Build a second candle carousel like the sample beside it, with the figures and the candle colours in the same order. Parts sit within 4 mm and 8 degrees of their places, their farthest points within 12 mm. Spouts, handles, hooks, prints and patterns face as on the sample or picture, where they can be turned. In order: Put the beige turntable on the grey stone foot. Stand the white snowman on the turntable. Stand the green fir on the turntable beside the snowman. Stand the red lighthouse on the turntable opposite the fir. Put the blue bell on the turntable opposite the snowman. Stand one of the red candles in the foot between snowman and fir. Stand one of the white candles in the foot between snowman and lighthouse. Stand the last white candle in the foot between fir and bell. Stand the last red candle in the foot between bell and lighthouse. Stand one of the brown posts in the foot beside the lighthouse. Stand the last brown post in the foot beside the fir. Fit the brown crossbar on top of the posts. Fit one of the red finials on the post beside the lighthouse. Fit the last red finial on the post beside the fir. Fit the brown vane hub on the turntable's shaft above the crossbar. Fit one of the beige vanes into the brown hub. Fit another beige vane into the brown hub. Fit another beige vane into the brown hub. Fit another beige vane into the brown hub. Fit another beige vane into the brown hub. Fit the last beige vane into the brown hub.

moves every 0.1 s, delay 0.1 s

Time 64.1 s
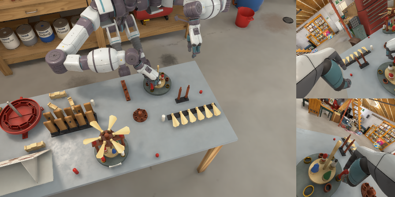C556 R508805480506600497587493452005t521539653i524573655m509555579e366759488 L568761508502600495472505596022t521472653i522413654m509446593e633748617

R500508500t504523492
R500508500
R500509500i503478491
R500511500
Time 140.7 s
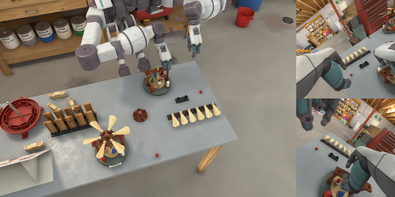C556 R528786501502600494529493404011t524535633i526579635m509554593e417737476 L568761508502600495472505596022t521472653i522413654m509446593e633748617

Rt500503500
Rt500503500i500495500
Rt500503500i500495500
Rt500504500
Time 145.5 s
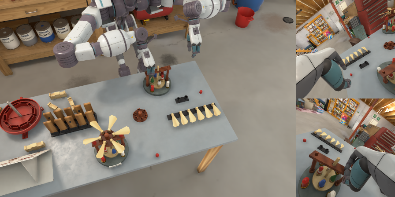C556 R504790493504600493529492404000t524549631i528564633m509555583e386738481 L567761508502600495472505596022t521472653i522413654m509446593e633748617

R500495500t502508498m500501497
R500491500
R500489500m500501498
R500491500
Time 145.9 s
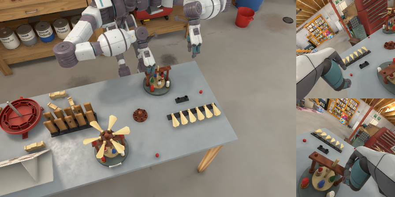C556 R504788493503600493529493405000t523549633i528564635m509555580e386736481 L568761507502600495472505596022t521472653i522413654m509446593e633748617

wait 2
R500500500
hold
Rt501504498i500497498m500501497
Rt501500499i501500500m500500499
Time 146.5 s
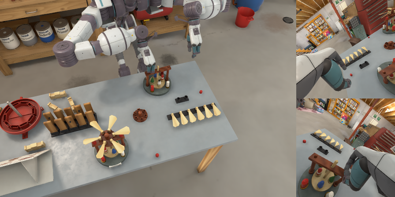C556 R504786493503600493529493405000t523549633i528564635m509556579e386735481 L568761507502600495472505596022t521472653i522413654m509446593e633748617

Rm500499502
Rm500499505
R499499499t500500499i500500499m500499505 L501501499t500502500i499498500
R494492494t500495500i499506500m500499506 L505509494500501500500
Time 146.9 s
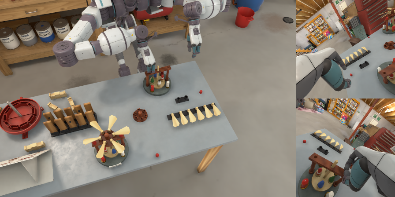C556 R504786493503600493529493405000t524548633i529565635m509555580e386735481 L568761508502600495472505596022t521472653i522413654m509446593e633748617

R487482487t500487502i498516501m500500507 L510519489500502500500
R480473479t501482501i497522501m500499509e469489511 L515531482500503500500i500499500
R474467473t500484501i497518500m500500507e462488515 L518538478500503500500
R470465469501500500500e457489518 L521544475500503500500
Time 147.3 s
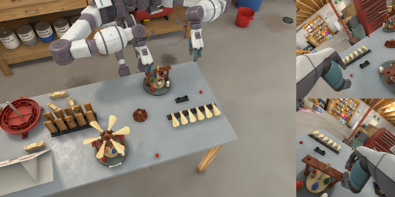C556 R499780488503600493529493405009t524537634i527579636m509554588e379733483 L571768503501600495475505597025t521473653i522411654m509446593e633751618

R468468468e460492519 L522548475500503500500
R470471469t500500499i500499500 L522550475500503500500
R473476472500500501500t500501500i500499500 L521550475499503500500e498517500
R477484477 L520550477499503500500e498517499
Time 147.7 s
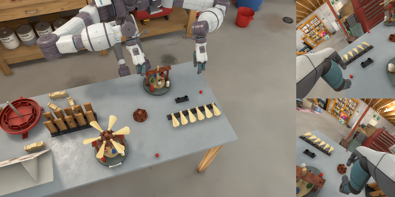C556 R487767476503600494529494404023t524528634i525588635m509554592e363729491 L579787493501600496479504598025t521474653i522411654m509446593e632759618

R482488481 L519548478499503500500e498517499
R487493487500500500500 L517544481499503499500e497517497
R492496492 L514538484e497514496
R496498496 L511530487499502500500
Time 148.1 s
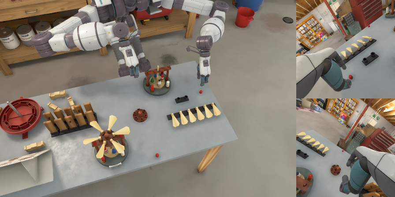C556 R479761468502600495529494404022t524529634i525587635m509554592e355730495 L587806484501600496484504599025t521474653i522411654m509446593e631766617

R499499499 L509524490
L506517493500501500500
L503511496
L501504498
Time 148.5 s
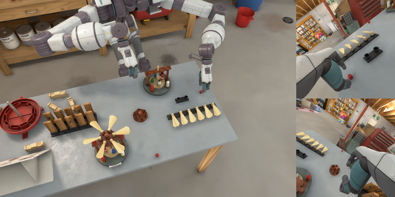C556 R478761467502600495529494404021t524529634i525587635m509554592e354730495 L591816480501600496485504599025t521474653i522411654m509446593e630770616

hold
hold
hold
hold
L500504500t500496500i500503500
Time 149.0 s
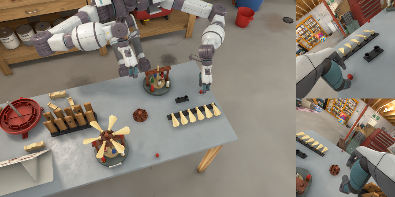C556 R478761467502600494529494404021t524529634i525587635m509554592e354730495 L591817480501600496486504599025t521474653i522411654m509446593e630770616

L500508500t500495500i500504500
L500513500
L500514500t500496500i500504500
L500513500t500496500i500504500
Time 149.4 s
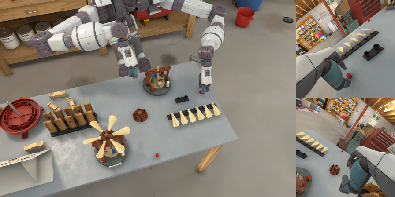C556 R478761467502600494529494404021t524529634i525587635m509554592e355730495 L591821480501600496486504599019t521469653i522414655m509446593e630772616

L501510500i500504500
L501507500t500496500i500504500
L500504500t500496500i500504500
Lt500496500i500504500
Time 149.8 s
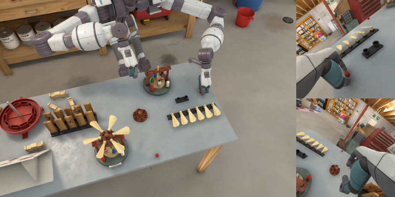C556 R478761467502600494529494404021t524529634i525587635m509554592e355730495 L591825480501600496486504599012t521465653i523419655m509446593e630774616

Lt500496500i500504500
Lt500496500i500504500
Lt500496500i500505500
Lt500500499i500501500
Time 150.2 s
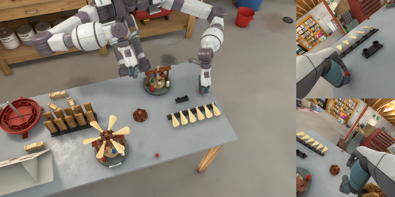C556 R478761467502600494529494404021t524529634i525587635m509554592e355730495 L591825480501600496486504599006t521461653i523423655m509446593e629774616

L500498500t501497499i501504499m500500499
L496488502t501493498i501507498m500501496
L489475504500499500500t501491498i501508497e502489499
L476463509500498500500m500500496e502485496
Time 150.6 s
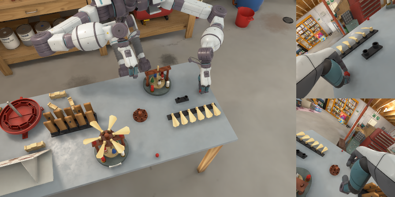C556 R478761467502600494529494404021t524529634i525587635m509554592e354730495 L590822480501600496485504599005t522460653i524424655m509446591e630773616

L463458514500498500500t500491498i501508498m500500496e501486493
L455457518500497500500t501491498m500500496e500488490
L452458519500497500500m500500496e499488486
L450459520501497500500m500500496e498487481
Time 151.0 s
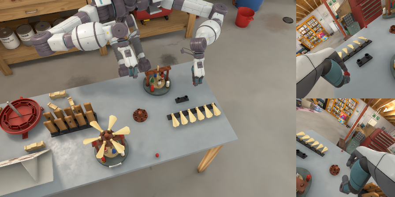C556 R478761467502600495529494404021t524529634i525587635m509554592e354730495 L575805486501600495482505598004t521459653i524424655m509446586e630768614

L448460520501497500500e496487475
L446462521501496501500m500500496e493487469
L446465521501496501500e492486467
L450468519501497500500
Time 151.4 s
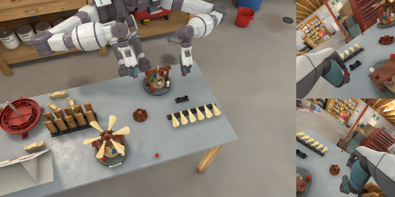C556 R478761467502600495529494404021t524529634i525587635m509554592e355730495 L555790495501600495476505597004t521459653i524424655m509446582e629763606

L456472517501497500500m500499498
L463481514
L469489512501498500500
L477497508
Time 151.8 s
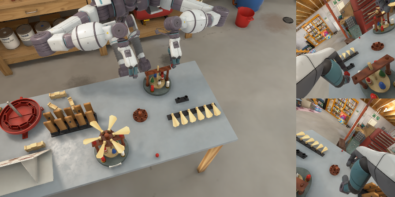C556 R478761467502600494529494404021t524529634i525587635m509554592e355730495 L538780501501600495473505596005t521459653i524424655m509445579e625758593

L486501505501499500500
L493502503
hold
hold
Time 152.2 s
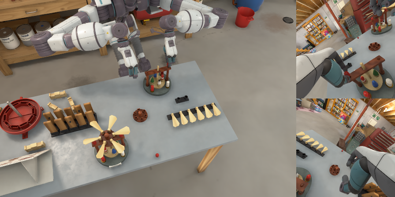C556 R478761467502600494529494404021t524529634i525587635m509554592e355730495 L533780503502600496472505596005t521459653i524424655m509445579e622758587

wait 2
L501502499
L502505499
L502506499
L501505500
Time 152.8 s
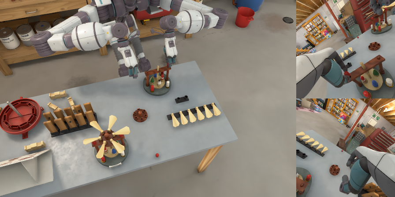C556 R478761467502600494529494404021t524529634i525587635m509554592e354730495 L533781503502600496472504596005t521459653i524424655m509445579e622758587

L500504500
L500505500e501500502
L500505499e502500502
L500505500500500501500
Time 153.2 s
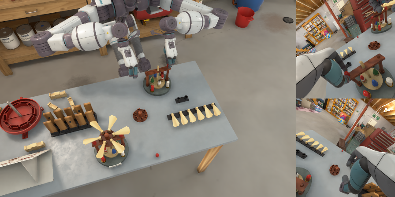C556 R478761467502600494529494404021t524529634i525587635m509554592e354730495 L533783503502600496472504596005t521459653i524424655m509445579e623759588

L500505500
L501505500
hold
L500502500
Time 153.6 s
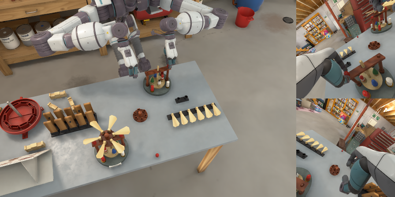C556 R478761467502600494529494404021t524529634i525587635m509554592e355730495 L534784503501600496472504596004t521459653i524424655m509445579e623760588

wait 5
L500501500t501496499i501505499
L500500500t500499500i500501500
Lt500501500i500499500
Lt500501500
Lt500501500i500499500
L500499500t500501500i500499500
L499494500t500503500i499497500
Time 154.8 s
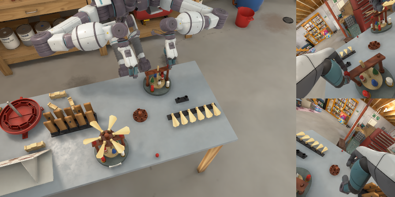C556 R478761467502600494529494404021t524529634i525587635m509554592e355730495 L534784503501600496472504596007t521461653i524422655m509445579e623760589

L499489500
L499491500t500502500m500500501
L500496500i500499500m500502504
Lm500501509
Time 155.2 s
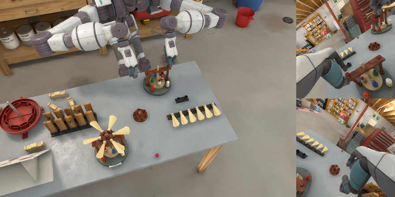C556 R478761467502600494529494404021t524529634i525587635m509554592e355730495 L533781503501600496472504596011t521464653i523420655m509445580e623758588

Lm500501507
Lm500500504
Lt500497500i500505500m499499506
Lt500495500i500506500
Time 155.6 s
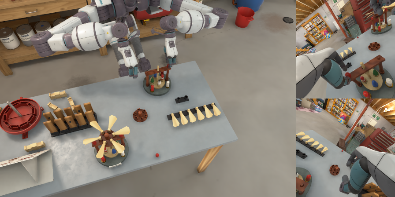C556 R478761467502600494529494404021t524529634i525587635m509554592e355730495 L533781503501600496472504596010t521464653i523419655m509447587e623758588

Li501507500
Lt500496500i501507500
Lt500496500i501507500
Lt500496500i500501499
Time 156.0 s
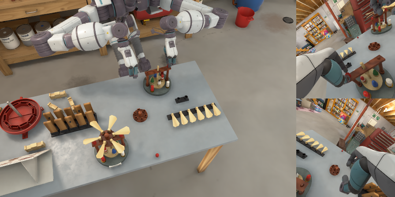C556 R478761467502600494529494404021t524529634i525587635m509554592e355730495 L533781503501600496472504596002t521459653i524427656m508446592e623758588

Lt501498499i501505498
Lt501495498i501508497m501500498
Lm501500496
Lt500495499
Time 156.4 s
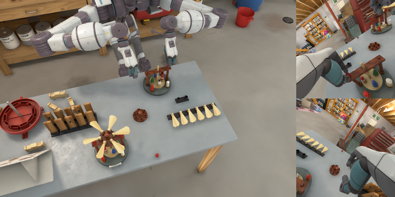C556 R478761467502600494529494404021t524529634i525587635m509554592e355730495 L533781503501600496472504596000t522458653i524429655m509446592e623758588

Lt500495499m500500497
hold
Li501504499m500500498
hold
hold
